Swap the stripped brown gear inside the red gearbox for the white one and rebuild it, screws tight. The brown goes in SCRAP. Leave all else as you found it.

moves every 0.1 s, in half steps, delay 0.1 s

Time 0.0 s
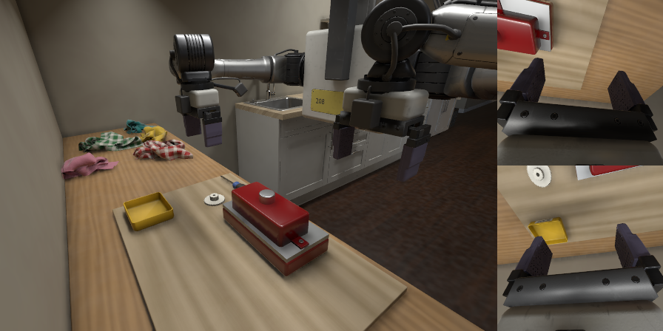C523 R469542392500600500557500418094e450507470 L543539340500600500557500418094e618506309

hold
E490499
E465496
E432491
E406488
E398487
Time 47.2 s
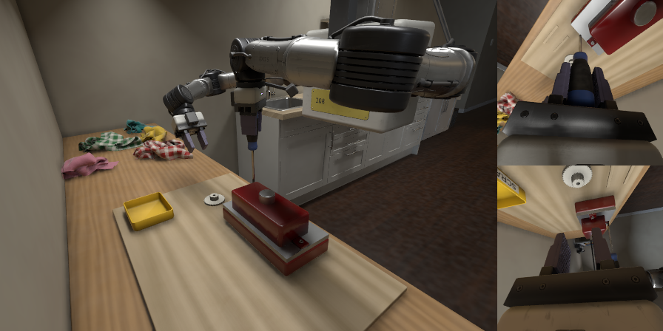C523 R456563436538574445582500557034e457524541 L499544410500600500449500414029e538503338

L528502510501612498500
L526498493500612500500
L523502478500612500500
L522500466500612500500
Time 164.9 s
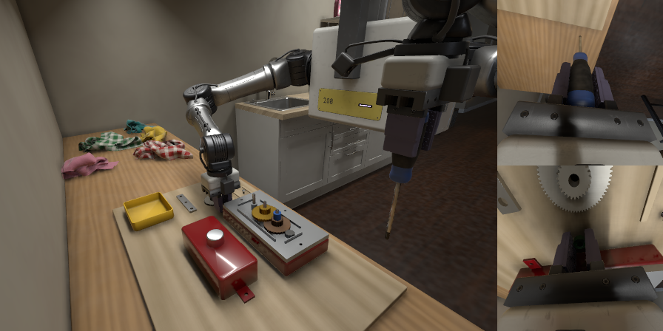C523 R475601406500600500582500557017e453535482 L548529329500600500583500556029e623504303

hold
hold
hold
hold
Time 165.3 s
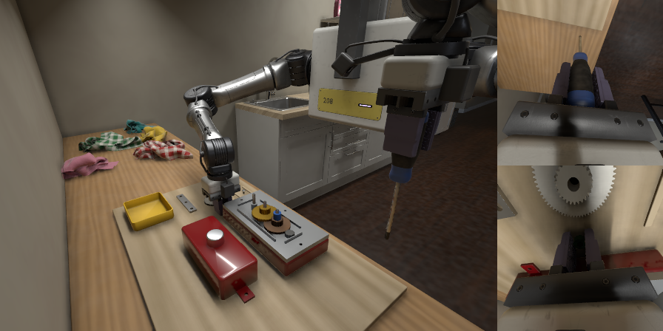C523 R475602406500600500582500557019e453536482 L548529329500600500583500556029e623504303

hold
hold
R500490500
R501478498500500500512
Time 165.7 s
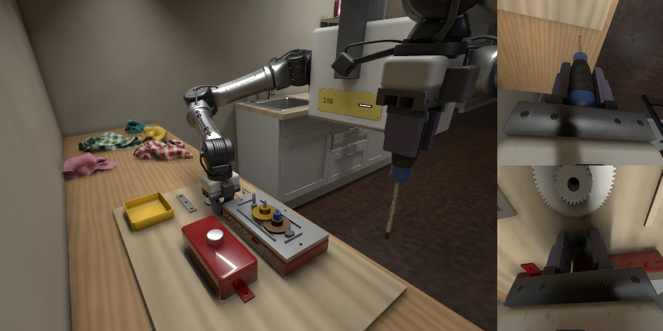C523 R475601406500600500582500557030e453535482 L548529329500600500583500556029e623504303

R501456498e492470502
R502436496
R511422488
R524418477
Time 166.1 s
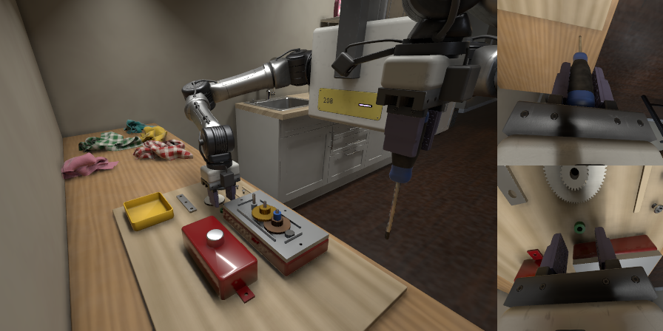C523 R476589405500600500582500557042e451529482 L548529329500600500583500556029e623504303

R543424460
R558436445
R571452434
R578466429e522486407
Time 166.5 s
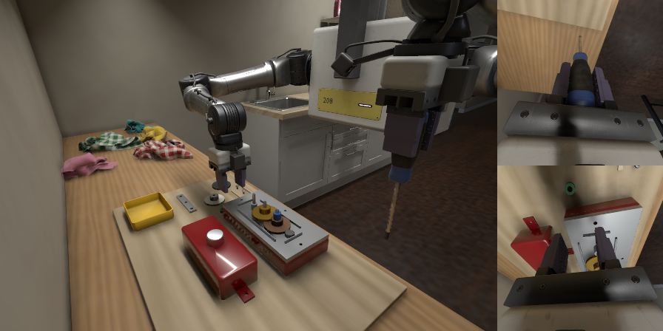C523 R487576395500600500582500557042e453524469 L548529329500600500583500556029e623504303

R579482427e528488404
R573492433e533500411
R556500449e528504433
R537500466e521506457
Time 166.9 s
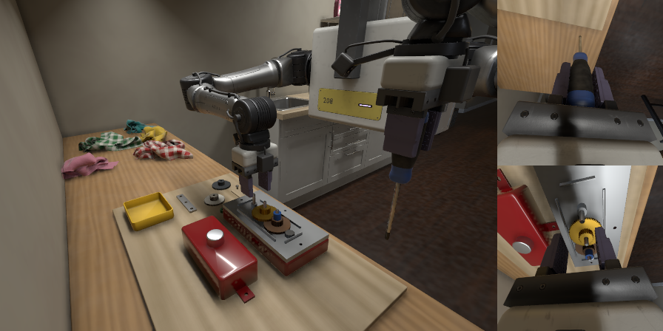C523 R502573382500600500582500557042e459523451 L548529329500600500583500556029e623504303

R518502485e512504479
R506500494
hold
hold
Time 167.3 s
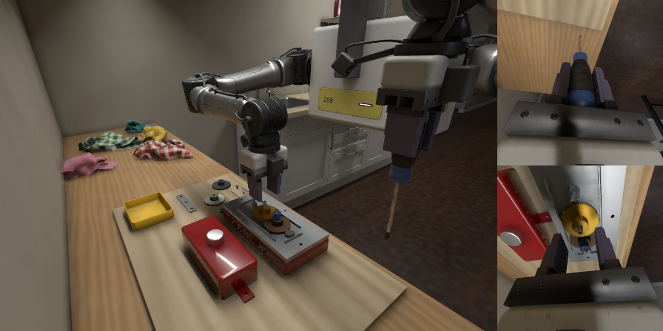C523 R504574379500600500582500557042e460523448 L548529329500600500583500556029e623504303

R500508500
R500518500
R500532500
R500540500
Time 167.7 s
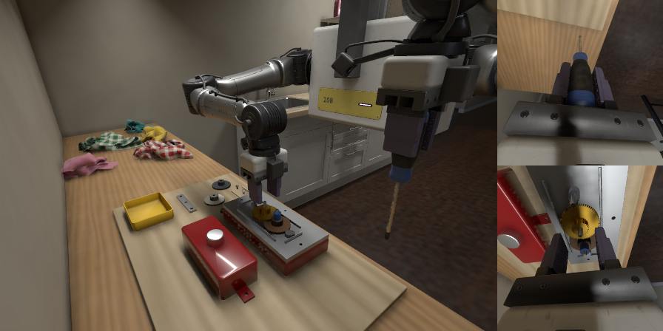C523 R504577379500600500582500557042e461526449 L548529329500600500583500556029e623504303

R500540500
R500536500
R500526500
R500516500
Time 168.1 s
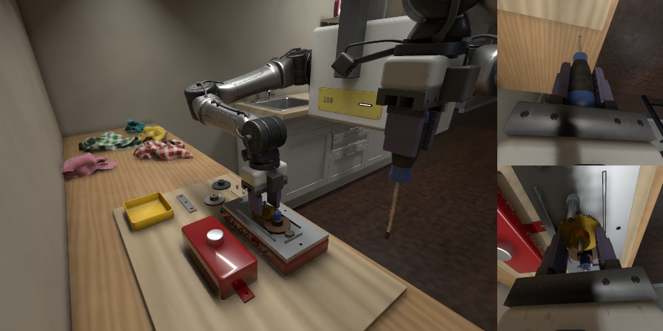C523 R504584379500600500582500557042e462530449 L548529329500600500583500556029e623504303

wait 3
R500500500500500500460
R500500500500500500460
R500500500500500500460
hold
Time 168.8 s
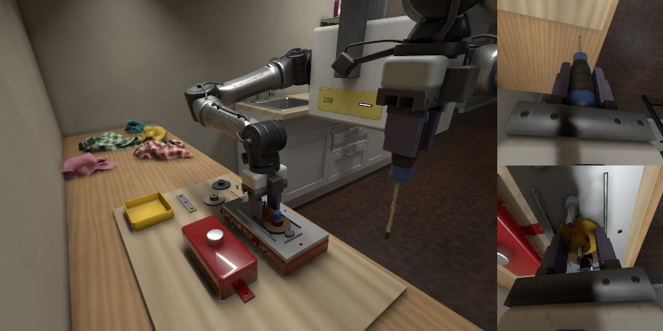C523 R504585379500600500582500557041e462530449 L548529329500600500583500556029e623504303

R500500500500500500463
hold
hold
hold
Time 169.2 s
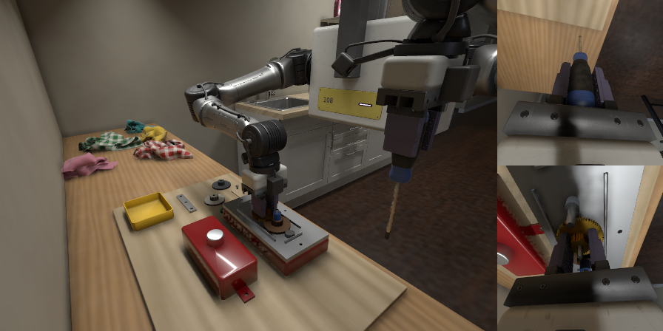C523 R504585379500600500582500557024e462530449 L548529329500600500583500556029e623504303

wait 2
R500492500
R500482500
R498468499
R498458499
R500454500
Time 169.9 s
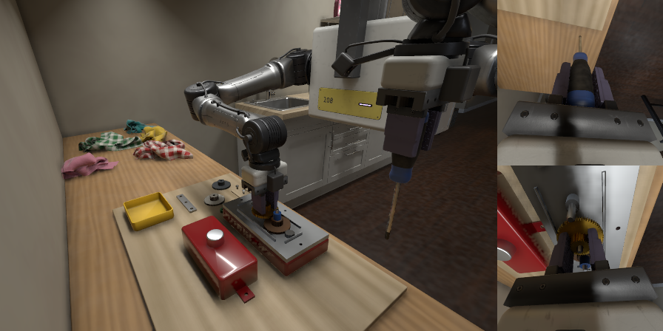C523 R504581379500600500582500557024e461528449 L548529329500600500583500556029e623504303

R500456500
R494466503
R483474506
R462482515
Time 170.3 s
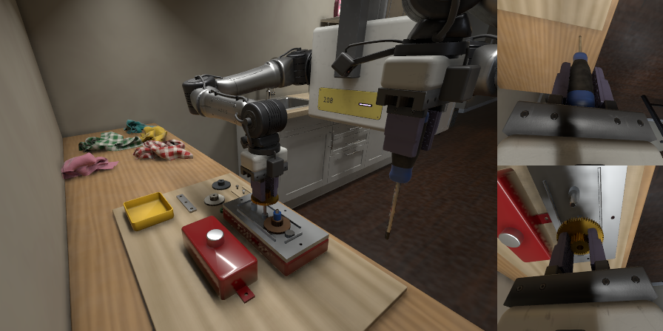C523 R503573380500600500582500557024e460524450 L548529329500600500583500556029e623504303

R439488523e478486545
R418498532e473484558
R405506536
R401516539
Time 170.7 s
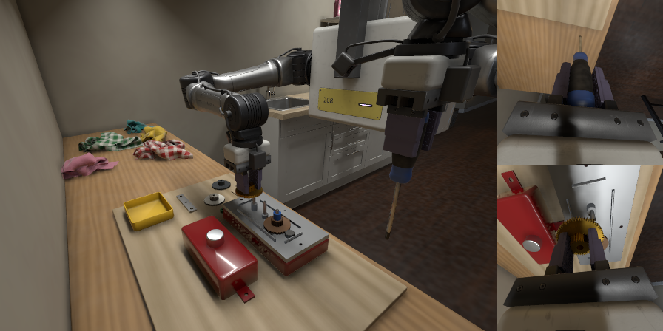C523 R490572385500600500582500557024e455521461 L548529329500600500583500556029e623505303

R404524538
R406536537
R410542535
R422554530
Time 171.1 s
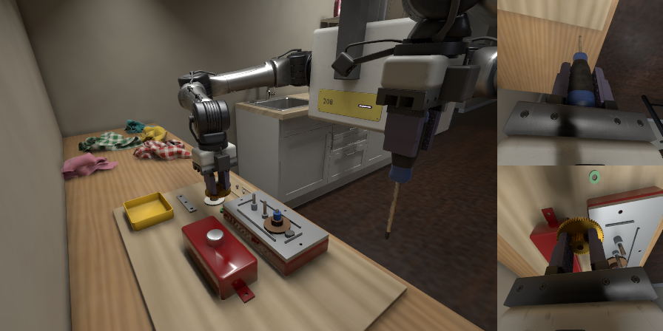C523 R470577393501600500582500557024e452524473 L548529329500600500583500556029e623505303

R439566523
R462574515e504528514
R480574507
R492560502
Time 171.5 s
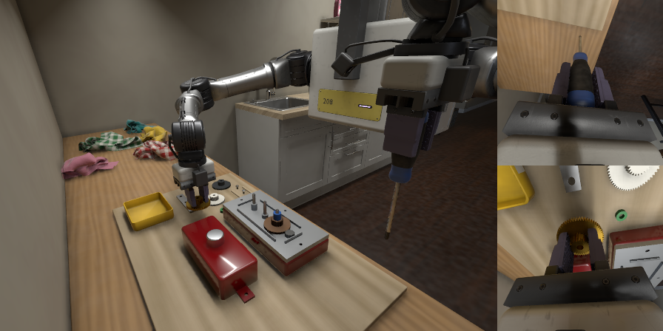C523 R459591397500600500582500557024e452530477 L548529329500600500583500556029e623504303

R498544499
R500524500
R501514498499500502513
hold
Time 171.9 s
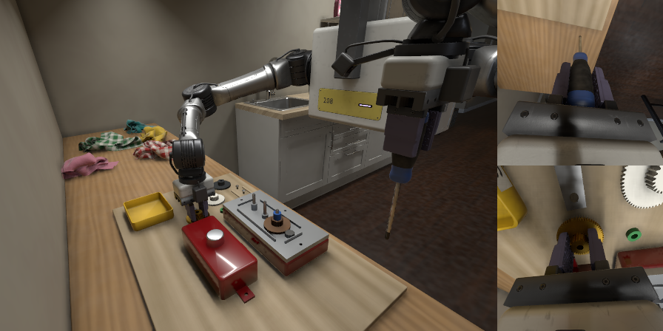C523 R458600397500600500582500557024e453534476 L548529329500600500583500556029e623504303

hold
R500500500
R500498500
R500490500
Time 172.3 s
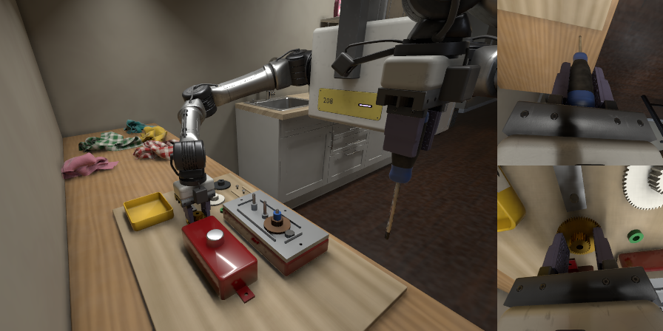C523 R458600397500600500582500557037e453534476 L548529329500600500583500556029e623504303

R502476501
R506456497
R516436491
R537426479
